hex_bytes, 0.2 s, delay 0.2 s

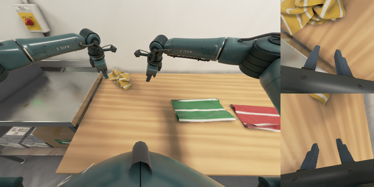R 48 318 489, -13 92 36, 12 -34 93, 42. L -203 309 499, 1 96 27, 34 25 -91, 35. Base. Head 0 43. Camera 1281, 0 68 73, 100 0 0

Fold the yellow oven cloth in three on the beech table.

87181C83D7B67E76749E77C282E7F97D57F3859ADE800800800800800
